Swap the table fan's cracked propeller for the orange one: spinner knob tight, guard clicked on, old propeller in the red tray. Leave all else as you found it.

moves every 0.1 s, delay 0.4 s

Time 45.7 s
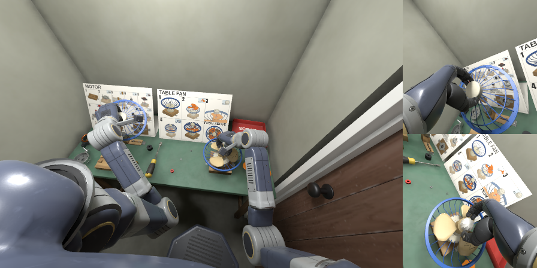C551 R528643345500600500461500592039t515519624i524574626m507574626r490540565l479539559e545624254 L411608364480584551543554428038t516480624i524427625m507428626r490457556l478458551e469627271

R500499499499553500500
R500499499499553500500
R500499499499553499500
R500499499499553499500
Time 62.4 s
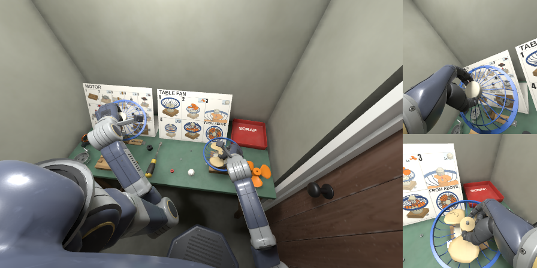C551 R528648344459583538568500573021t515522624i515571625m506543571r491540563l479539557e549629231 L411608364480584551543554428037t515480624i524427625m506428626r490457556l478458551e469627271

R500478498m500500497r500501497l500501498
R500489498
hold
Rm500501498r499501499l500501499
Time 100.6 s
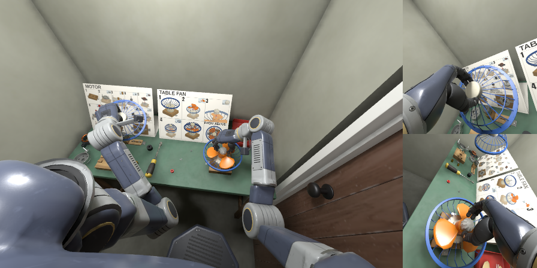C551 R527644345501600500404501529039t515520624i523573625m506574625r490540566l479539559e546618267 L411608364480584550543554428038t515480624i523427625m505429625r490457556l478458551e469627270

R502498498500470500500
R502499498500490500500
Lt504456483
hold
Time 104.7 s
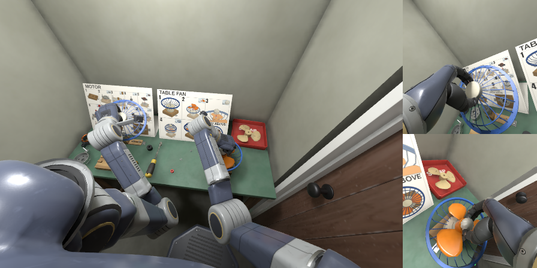C551 R528644345500600500600500506026t515526624i524566625m506567625r490543556l478542550e520606268 L411608364480584551543554428038t514480624i524427625m507428626r490457556l478458551e469627270

Rt501512497i499494498m500493498
Rt499500500i500499500m500500501
R500499499500499500500t500499500i500501500m500501500
R500499499500495500500t500497500i500502500m500503500 Lt506456483
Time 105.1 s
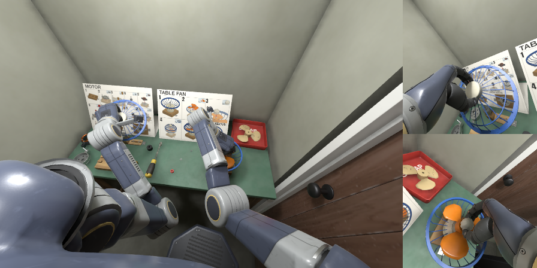C551 R528644345500600500598500480026t515526624i524566625m506567625r490543556l478542550e518600273 L412608364480584551543554428038t514480624i524427625m507428626r490457556l478458551e469627270

R501500499500477501500t500497500i500503500m500503499
R501500499500457501500t500496500i500505500m500505500r500499502l500499501
R501500498500449500500r500497504l501498505
R501500498500448500500r500499505l500498504
R501500498501448500500r500499503l501498506
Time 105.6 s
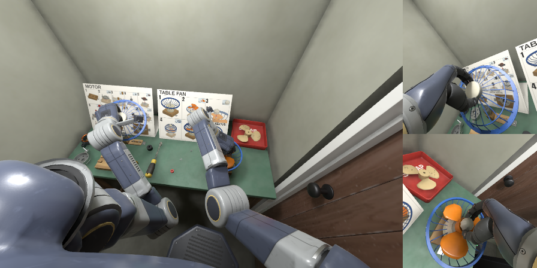C551 R528644345501600500599499483030t515524624i524569625m506569626r490543556l478542550e518601273 L412608364480584551543554428038t514480624i524427625m507428626r490457556l478458551e469627270

R501499498501447500500r500501504
R501499499500447500500l501500504e524517479
R501500499500448500500r500500503l500500502
R501500499500448500500r500500502
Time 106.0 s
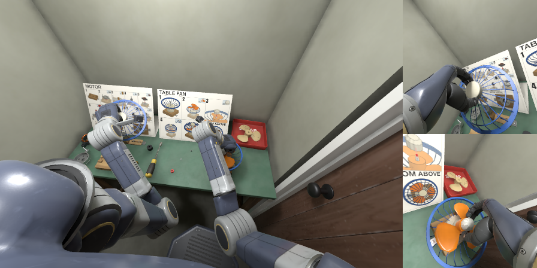C551 R528644345500600499586501552039t515520624i524574625m506574626r490541559l478540554e526616259 L412608364480584551543554428038t515480624i524427625m507428626r490457556l478458551e469627270

R501499499500448500500l500500501
R502499499500448501500r500499501
R502499500500447501500r500499501
R501500500500447501500
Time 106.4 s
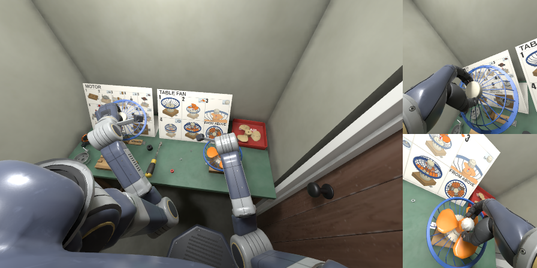C551 R527644345500600499522500598039t515520624i524574625m506574626r490542563l479539559e537624249 L412608364480584551543554428038t515480624i524427625m507428626r490457556l478458551e469627271

R501500499500448501500r500500501e505483538
R501499499500448501500r500500501
R501498499499447501500
R502498499499447500500
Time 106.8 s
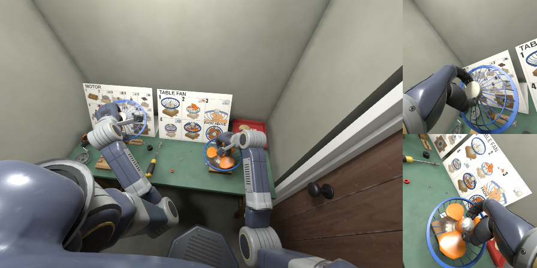C551 R527644345501600500446501584039t515520624i524574625m506574626r490541565l478539560e543623255 L411607364480584551543554428038t515480624i524427625m507428626r490457556l478458551e469627271

R502498499500448500500
R501499499500448500500
R501499498500451501500
R502498498500470501500
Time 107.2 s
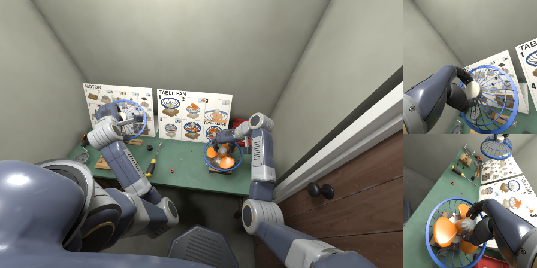C551 R527644345501600500402500520039t515520624i524574625m506574626r490540566l478539560e546615271 L411608364480584551543554428038t515480624i524427625m507428626r490457556l478458551e469627270

R501499498500490500500
hold
hold
hold
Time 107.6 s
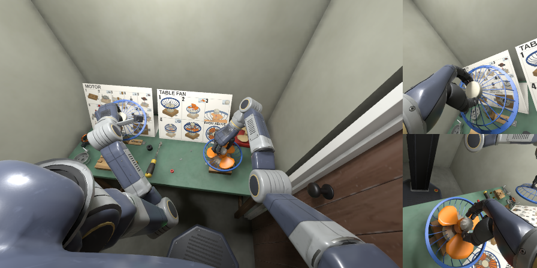C551 R527644345500600500417500445039t515520624i524574625m506574626r490540566l478539560e550599288 L411608364480584551543554428038t515480624i524427625m507428626r490457556l478458551e469627270

hold
Rt500504500i500496500m500495500
R500499498500501500500i500495500
Rt500504500i500495500m500494500
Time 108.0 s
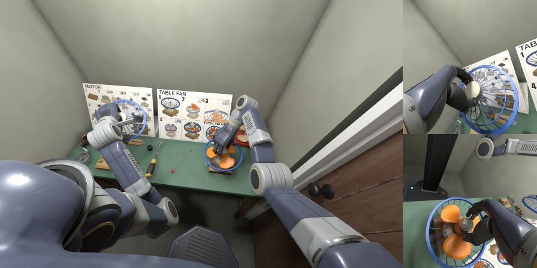C551 R528644345500600500422500438039t515520624i524574625m506574626r490540566l478539560e550596290 L411607364480584551543554428038t515480624i524427625m507428626r490457556l478458551e469627270

R501499498500501500500t500504500i500495500m500494500
R501499499500502500500i500495500m500494500
R501499499500505500500t500499500i500499500m500499499
R500500499501523500500t501509498i499495498m500495497r500500499l500500499
R500500499501542500500t502519495i498491497m500491496r500500497l501500497
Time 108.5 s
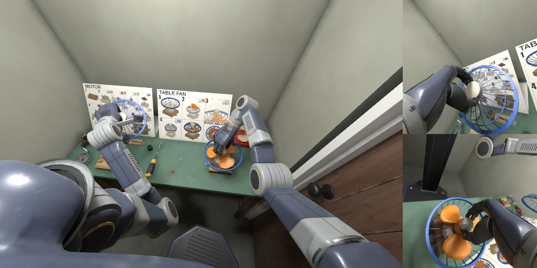C551 R527644345500600500421500438031t515523624i524569625m506569626r490540566l478539560e550596289 L411608364480584551543554428038t515480624i524427625m507428626r490457556l478458551e469627270

R501500498500550500500t503526492i498488496m500488495e490537464
R501500498500552501500m499489496r500500497
R500500497500553500500i498488497m499489496r500500497l501500497
R500500497500552500500
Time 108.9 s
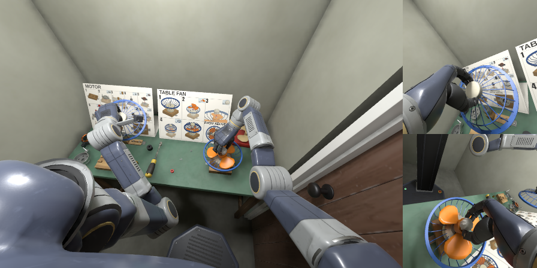C551 R527644345500600500412500452029t515523624i524567625m506567625r490540566l478539560e551601286 L411608364480584550543554428038t515480624i524427625m507428626r490457556l478458551e469627270

R500500498500552500500t505524493r500500497
R499500498500552500500r500500497l500500498
R499500498500552500500
R499500498500552500500i499487496r500501497l500501498
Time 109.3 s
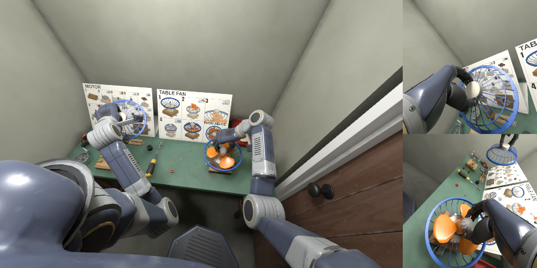C551 R527644345500600500404500528025t513526624i524566625m506566625r490540562l479539556e546616269 L411607364480584550543554428038t515480624i524427625m507428626r490457556l478458551e469627270

R499500498500552500500e487503483
R498501498500552499500
R498500499500553499500r499501499l500501499
R498500499500553499500
